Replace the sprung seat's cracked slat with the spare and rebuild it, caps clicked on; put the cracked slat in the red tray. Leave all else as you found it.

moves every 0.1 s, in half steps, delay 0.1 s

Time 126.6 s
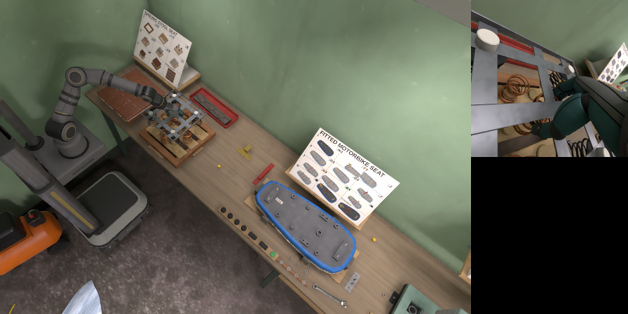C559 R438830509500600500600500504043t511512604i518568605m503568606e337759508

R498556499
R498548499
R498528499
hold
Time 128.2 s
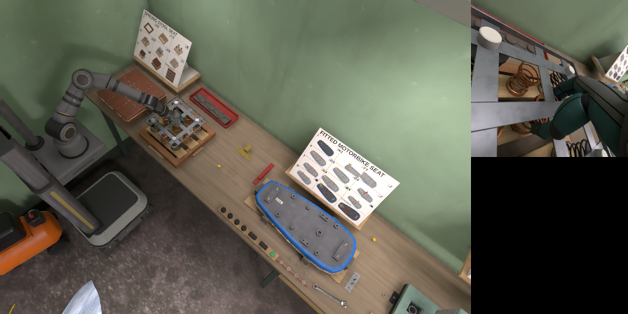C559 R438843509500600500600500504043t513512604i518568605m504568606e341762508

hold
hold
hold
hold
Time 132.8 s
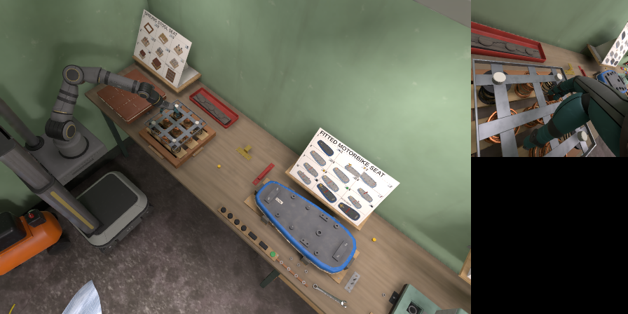C559 R428831516491599508599510488078t513494604i518585606m503584605e331761512

R438500550519534525500
R439502548520534523500
R436502549520534523500
R437502547522532524500
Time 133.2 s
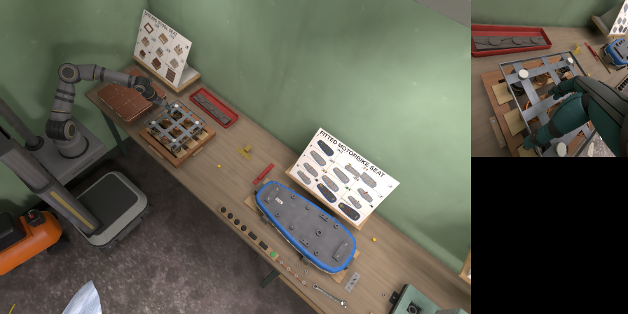C559 R417831526480595524592526470078t513494604i518585606m503585605e325762515

R439502548522532524500
R439502548522532524500e471498504
R439502548519534525500
R439504548519534525500
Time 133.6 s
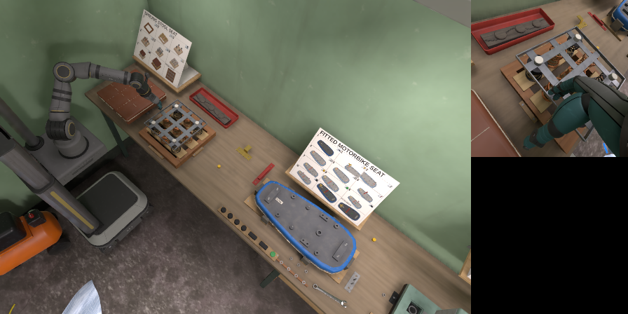C559 R405831535474587541579544457078t513494604i518585606m503585605e320761515

R443508544520532523500
R449518537522530524500
R457536530523524526500
R467556526524518529500
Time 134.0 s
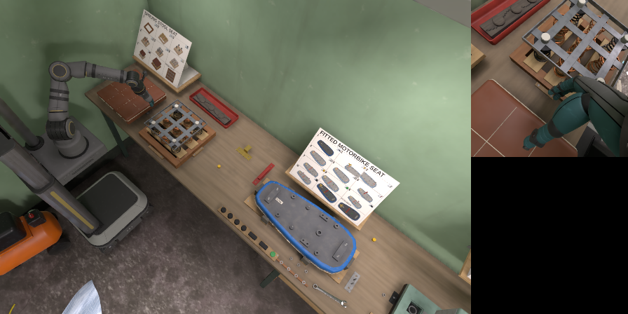C559 R394833543472577557562560449078t513494604i518585606m503585605e315760515

R481574515525510530500e544514506
R492584507526504528500e560526509
R500580500523500522500
R501566498518500518500
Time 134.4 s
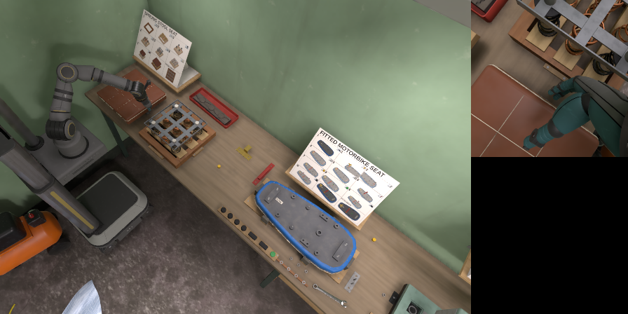C559 R390846547463561570546578456078t513494604i518585606m503585605e322762516

R502538496
R501516498505500504500
hold
hold
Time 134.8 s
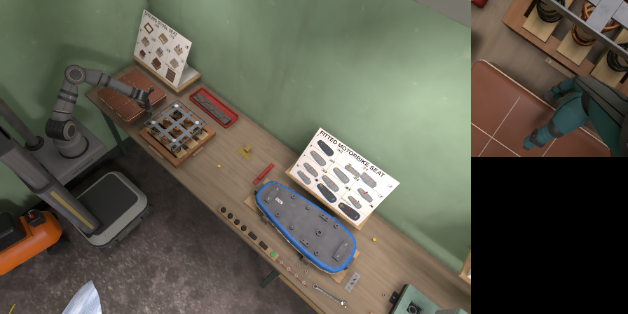C559 R390852547459554573541583462078t513494604i518585606m503585605e329766516

hold
R500516500503500504500t500502500i500498500m500499500
R500534500505500507500t500508501i499496501m500497500
R499546502510500511500t500502500i500499500
R498546504514502513500t500504500i500498500
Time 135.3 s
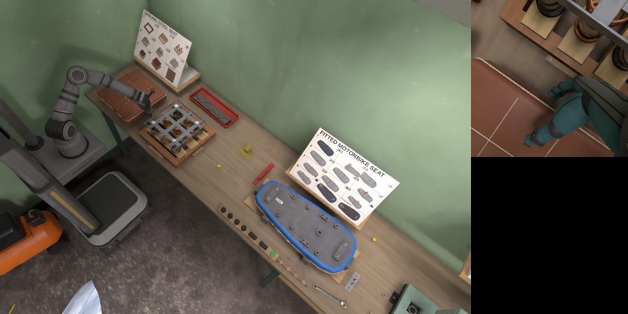C559 R390856547458552574539585463071t513498605i518582606m503583605e330767517

R492536507515502516500t500514501i500491501m500495500
R488524512515500516500t500501499i500498499m500498500
R485514513514500513500t500505500i500498500m500497500
R487508514512500512500t500493499i500503499m500501500
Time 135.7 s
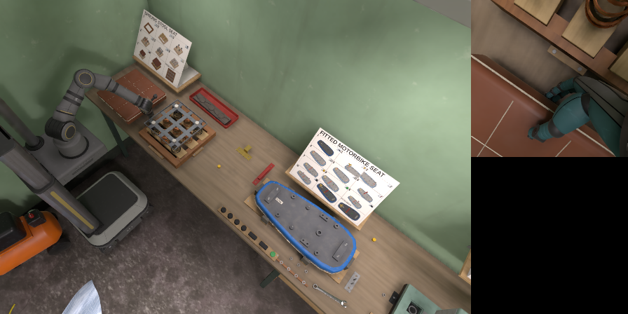C559 R388862549453541579530591471061t513504605i518578606m503579605e337771517

R491504509507500508500
R496500505505500504500m500501500
hold
hold
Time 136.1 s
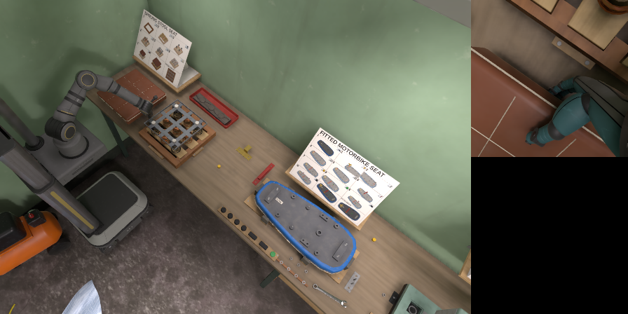C559 R387863551452535580526593475067t513499605i518580605m503580605e339772516

hold
R503490499t500502500i500498500m500498500
R503478499t500506500i500497500e491492500
R501468498t500502500i500498500m500498500
R501462498498500499500t500504500i500496500m500498500
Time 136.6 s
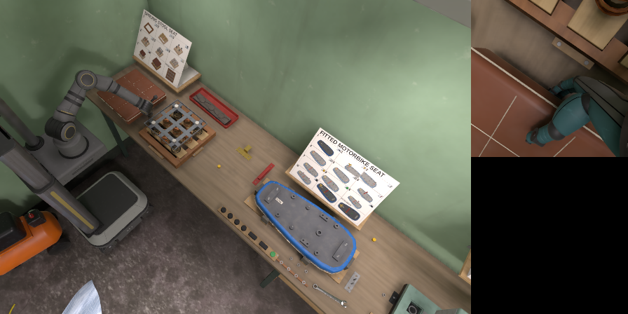C559 R387861550452535581526593475065t513501605i518579605m503578605e338772516

R500460500t500516500i500488501m500494500
R500462500497500496500t501528497i499481500m500490499
R500474500t501522498i499485500m500493500
Rt500492499i500500499m500501500
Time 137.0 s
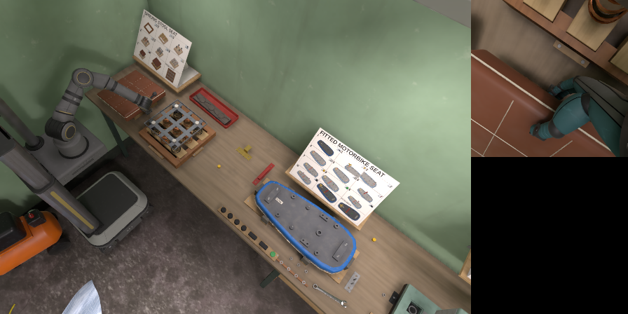C559 R387854550452536580527593474051t513511605i518574606m503574605e336768515

R501496498t500490499
Rt500504499i500498500m500498500
Rt501522497i500488500m500492499
Rt502536492i499479499m501488499
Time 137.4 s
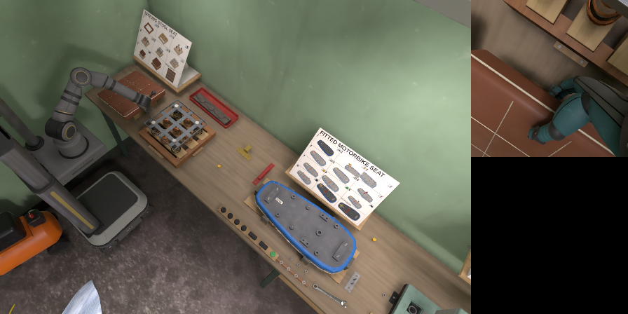C559 R387853550453537580528593474057t513506604i518576605m503575605e335767515

Rt503535490i499476497m501487498
Rt503535490i499475497m500485498
hold
Rt503534489
Rt503535489
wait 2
R496484503494500495500
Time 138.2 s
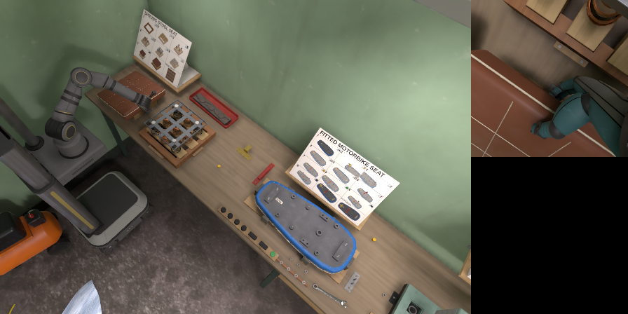C559 R387853550453536580527593474048t513512604i517573605m503573605e335767515

R492468507489500490500
R484448515482500482500
R479434521478500476500e420462495
R471422528475500473500e406462492
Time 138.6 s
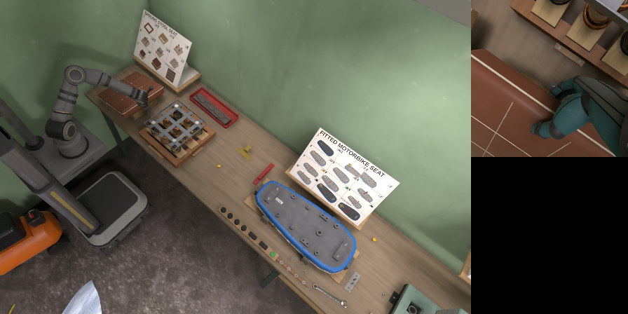C559 R385847552456545577534588468048t512512604i517573605m503573605e330763514

R465416532474500472500
R459414540474500472500
R454414545472500471500
R450418549470500470500
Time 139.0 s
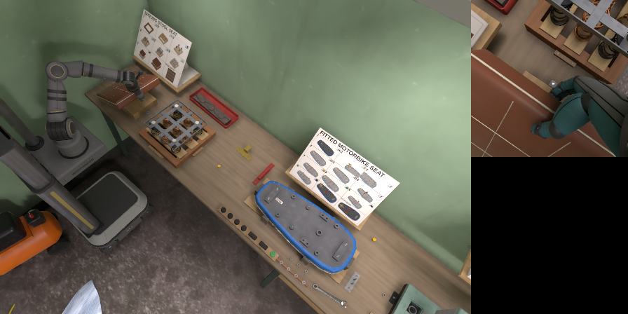C559 R379833557465564568548575454048t513512604i517573605m503573605e313757512

R446422552470500470500e412518502
R442428556471500468500
R438434559471498468500
R435440562471498468500
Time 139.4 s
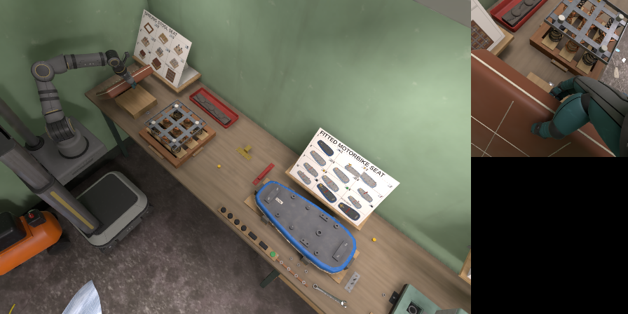C559 R370820566479581555561555443048t513512604i517573605m503573605e297758512

R433446565470500470500
R430450566470500470500
R433452565472500471500
R451444547479500479500
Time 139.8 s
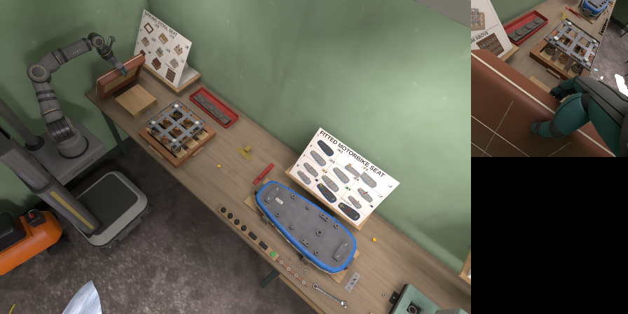C559 R358810577496592539569531435048t513512605i517573605m503573605e289766514

R472430526488500488500
R492414507
R500408500
R501412498
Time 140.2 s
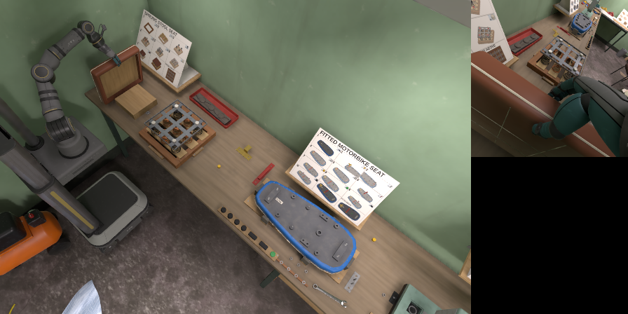C559 R353799582504595532571520433048t511512604i517572605m503573605e291768517

R502430496
R502456496
hold
hold
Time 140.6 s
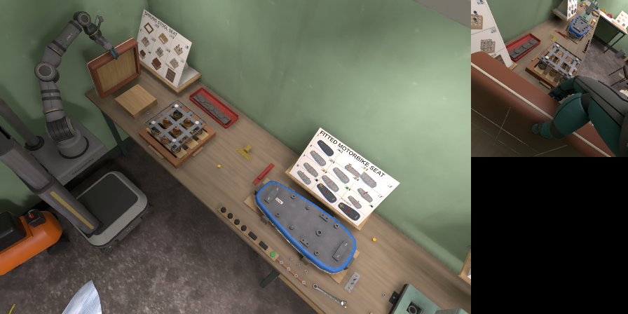C559 R353788582503595532571520433048t511512604i517572605m503573605e297765517

R502494496
R502494496
hold
B500494500
B501483499
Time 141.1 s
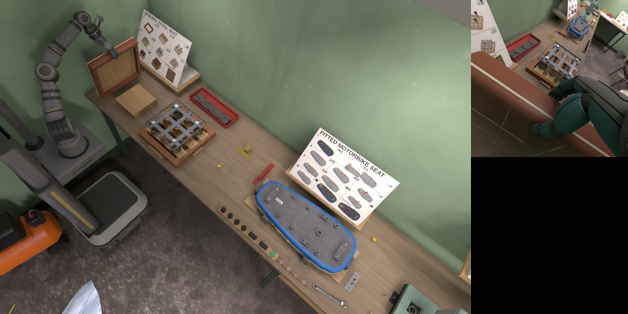C559 R353788582503595532571520433048t511512604i517572605m503573605e297765517

B502470498
B503459497
R504496495 B504449496
B504442496
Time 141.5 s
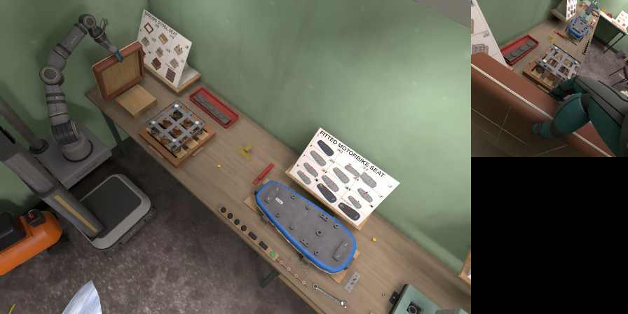C559 R362788575503595532571520433048t511512604i517572605m503573605e306765510

B504437496
B504434495
Rt506535488 B504434495
B504436496
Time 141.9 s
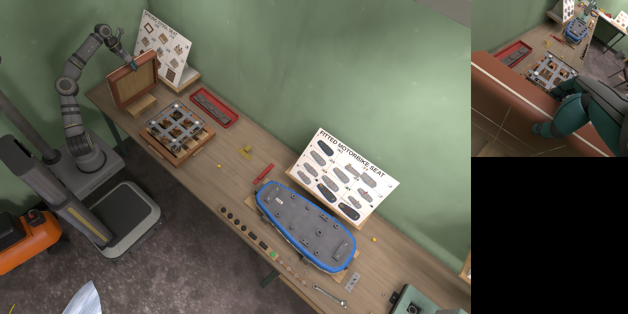C559 R385788559504595532570520432048t511512604i517572605m503573605e328765494

B504441496
B504448496
B503458497
B502469498
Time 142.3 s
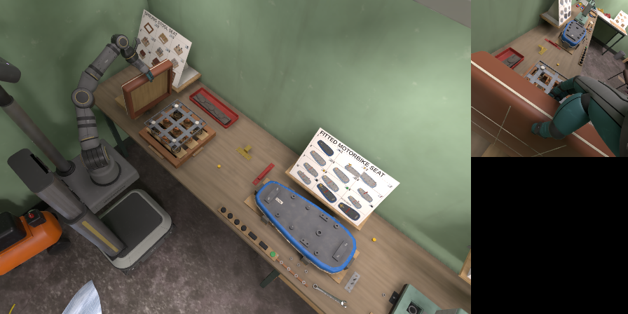C559 R406788542504595532569520431048t512512604i517572605m503573605e348765479

B501481499
hold
hold
hold
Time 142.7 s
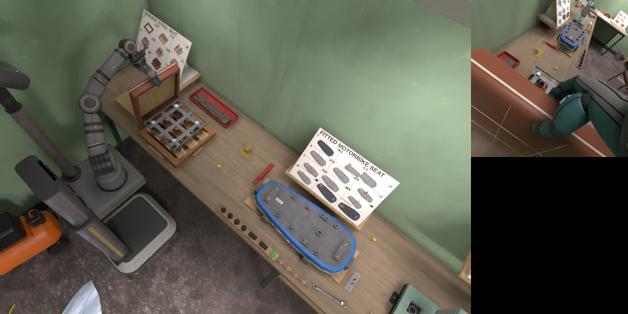C559 R414788536504595532569520431048t512512604i517572605m503573605e356765473

hold
hold
R511492477503498504500
R521490457506494505500
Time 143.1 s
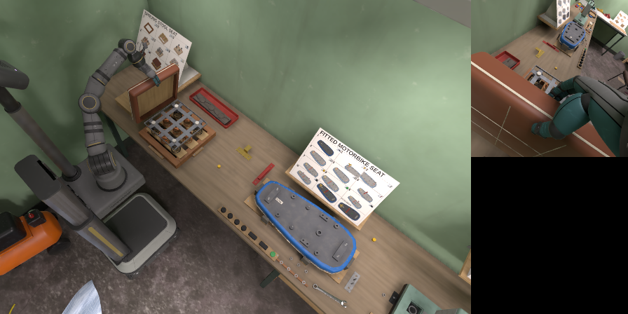C559 R413788537504595532569520431048t512512604i517572605m503573605e356765473

R529488441507492508500
R528488442507494508500
R519492460
hold
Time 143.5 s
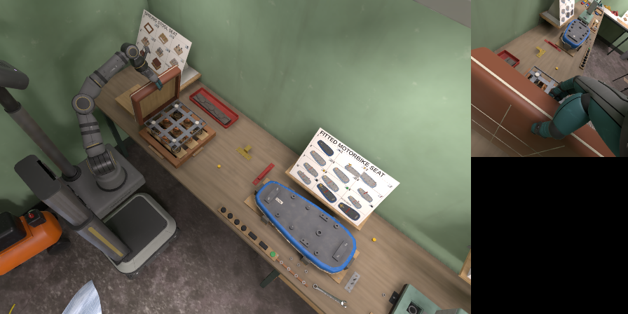C559 R417787529500594535571525434047t513512604i517573605m503573606e351760468

hold
hold
hold
hold
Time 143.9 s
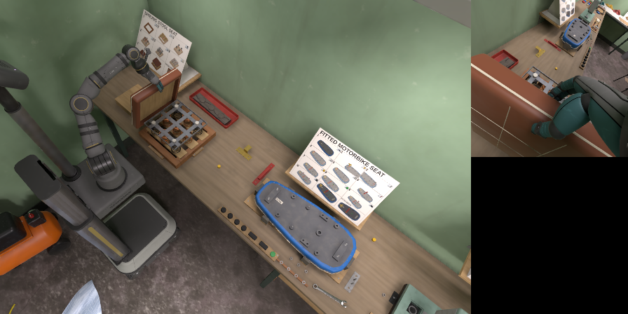C559 R418787527499594535571525434047t512512604i517572605m503573605e350759467

R502494496
R503494495
hold
hold
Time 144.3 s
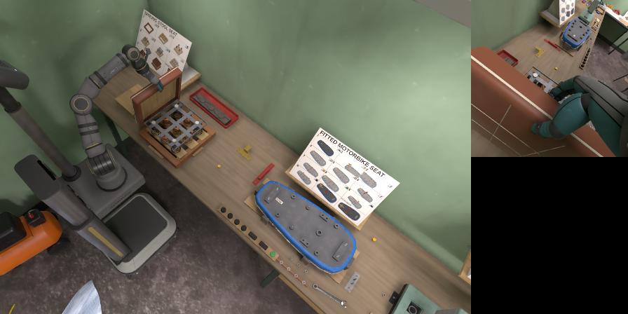C559 R418787527499594535571525434047t513512604i517573605m503573606e350759467

hold
R518492482506498505500
R535492468511498510500
R551490454514498513500
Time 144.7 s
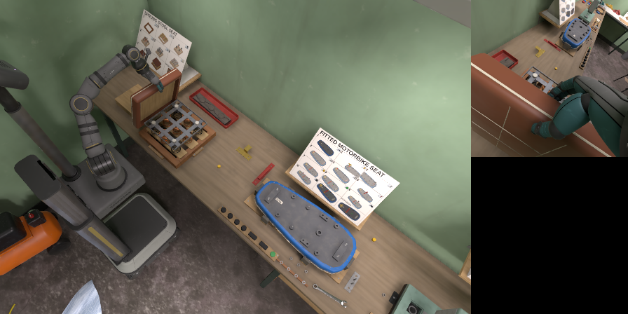C559 R419787526499593536571526435047t512512604i517572605m503573605e350759467

R556492449515498516500
R557496445515498516500
R560502445516498517500
R560508445517500519500t502535489i501477496e533478483
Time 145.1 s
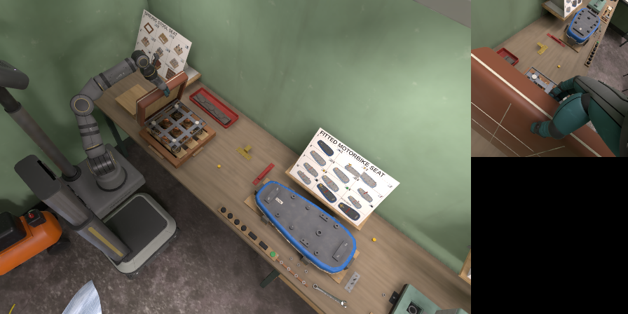C559 R428786518490590543569537438047t514512605i517573605m502573606e354753462

R560514445519500520500e539480483
R560520445520500523500t499534489e544480481
R560524445522498524500e552478476
R558528444524498525500e558480477
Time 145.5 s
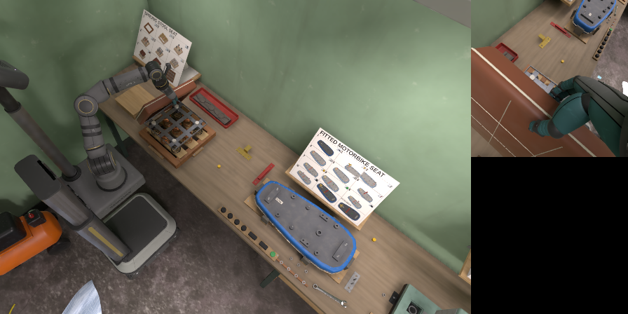C559 R438789509479583553563552443047t517513605i517573605m502572606e361749459

R556534447525498526500t497534489i501476497
R553542450525500526500
R551546454526500524500
R548552456524500523500t496534489
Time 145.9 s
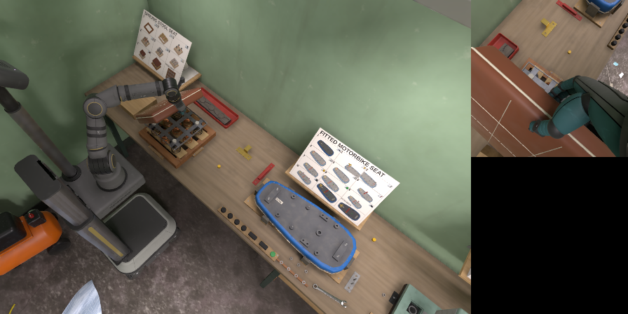C559 R447796501467569564553570452047t516513605i517573605m502572606e372747456

R544556459524498523500
R541558462524498525500
R537560465524498523500
R535560468523500522500t495534489m502487497
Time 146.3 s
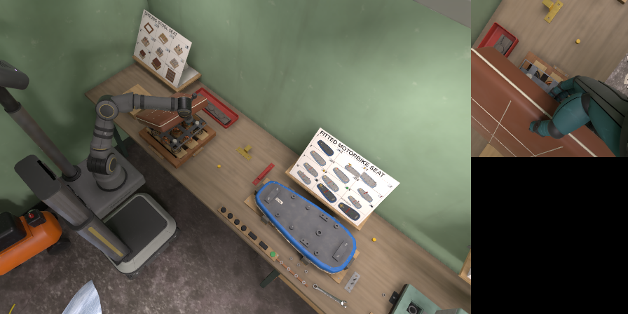C559 R455806494457553573541583463047t516513605i517573605m502572606e385749456

R532560471523500522500
R526556475520500518500
R521554479520498518500
R518552482519498516500
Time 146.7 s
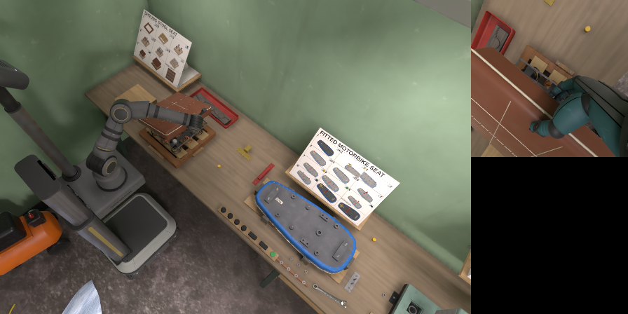C559 R460816490451537579528592474047t516513605i517573605m503572605e397755457

R517552484519498516500t494534489e551544500
R516548485517500515500
R513546486515500514500
R511542490515500514500
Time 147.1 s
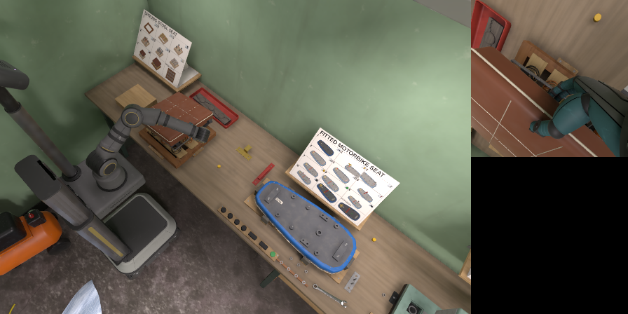C559 R462825487447523582518597484047t516513605i517573605m503572605e406763456

R509542491516498512500t493534489
R508540493514498511500
R505536494514500511500
R504532495514500509500
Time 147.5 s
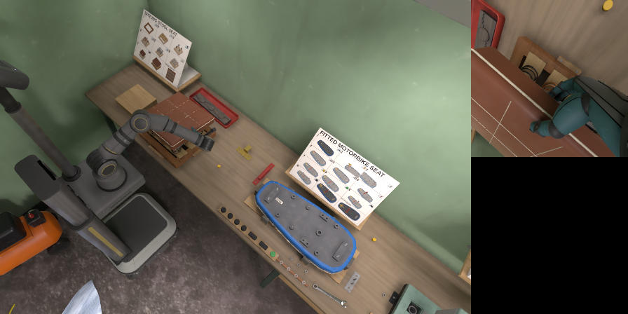C559 R464833486446512583509599492047t515513605i517573605m503573605e413769455

R502528496514500509500
R502526496512498508500
R501524498510500507500
R501516498509500504500t493534488
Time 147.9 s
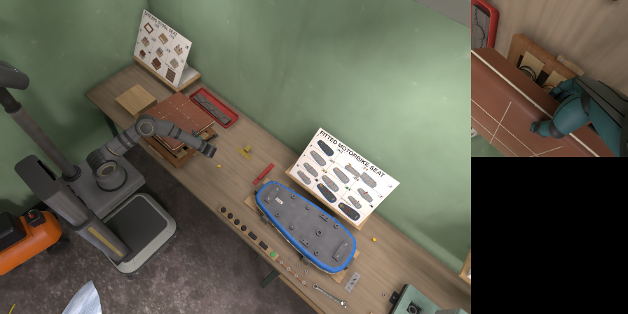C559 R465838485445502584502600498047t514513605i517573605m503573605e418775453

hold
Ri501479497m501490498
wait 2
R499506497503498499500
R500506496503496499500
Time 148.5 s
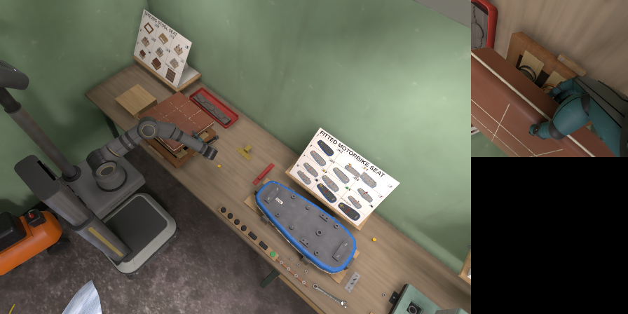C559 R465840485445499584499600501048t514510605i518570605m503570605e419777452

R498506495503494499500
R499506493503494499500
R499506493503494499500
R497506492503494499500
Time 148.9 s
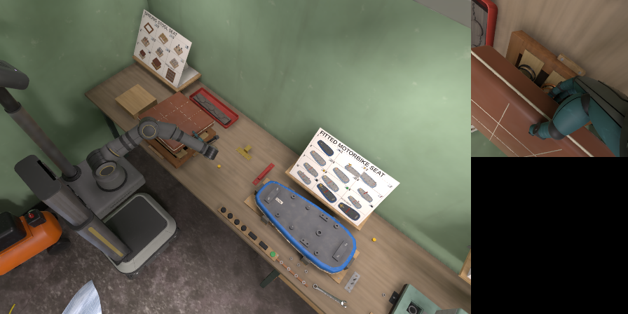C559 R465840485443499582499600501048t514509605i518570605m503570605e420777452

Rt492538488i500481498m501492499
hold
hold
R498506495501498498500t497530493i500486498m501494499
Rt497510499i500495500m500498500
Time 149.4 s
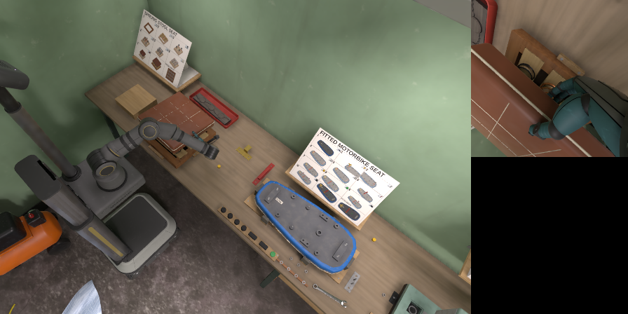C559 R465840484441499581499600501048t514509605i518570606m504569605e420778452

Rt499500500i500501500m500501500
R500506496501500498500t499499500i500502500m500502500
Rt498500500i500503500m500503500
Rt499500500i500503500m500503500
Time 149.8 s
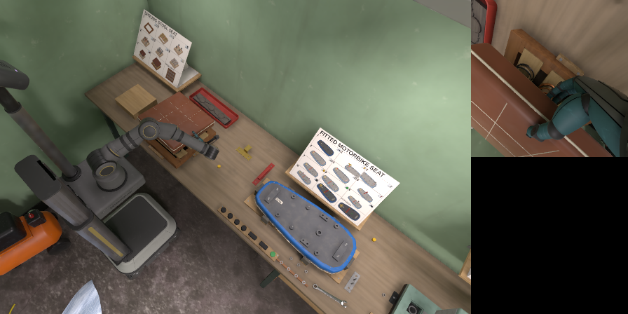C559 R464840484441500581500600501052t516505605i518570606m504570605e420778452

Rt498497499i500506500m500506500
Rt498492499i500509500m500509500
Rt497494499i500506500m500506500
Rt498497500i499502500m500502500
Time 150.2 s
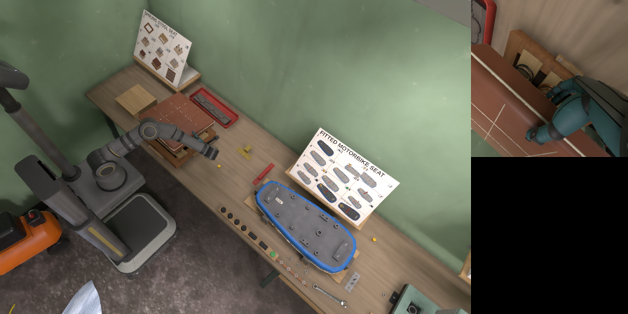C559 R464841484441500581500600500063t514501604i518577606m504577605e420778452

Rt499502500i499498500
hold
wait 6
R497500501
hold
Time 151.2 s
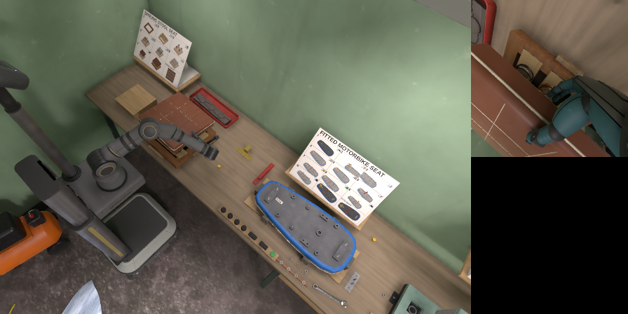C559 R464841484441500581500600501066t513500604i517578606m504579605e420778452

hold
hold
R514498489t500498501i500503500m499502500
R526494479t500492500i500508500m499507500
R526492479492502494500t500490499i500510499m500511500
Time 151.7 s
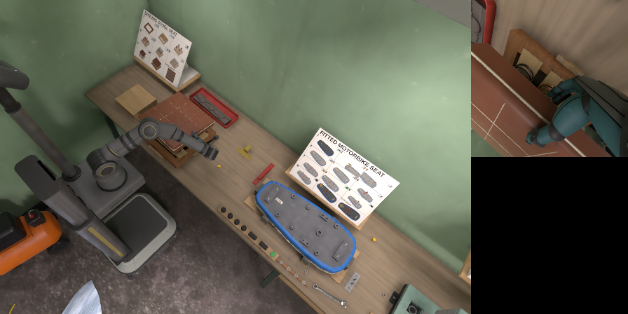C559 R465841483441500581500600501067t513499604i517579606m504579605e421778452

R518490486482506487500
R509484495472508480500i500503499e466466528
R505480498467508475500m500501500
R504478500464508474500
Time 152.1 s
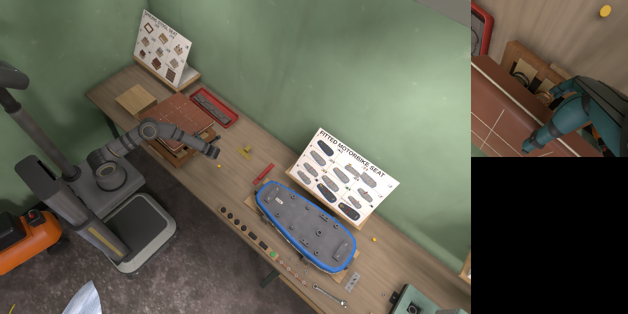C559 R468839481443511582507599491080t513490603i518588604m504590605e419776452

R505472503464508474500
R506452505465506472500
R508430511466500468500
R507416517467498466500
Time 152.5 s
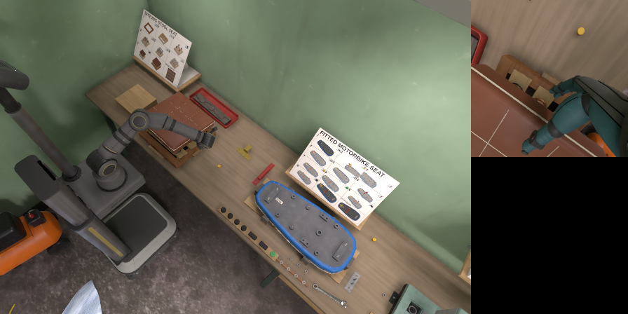C559 R470835481451538579522593469080t513490603i518589604m504590605e410768458

R505418522469496467500e440468524
R500432529474490472500
R495450533481480475500
R493470539487470481500
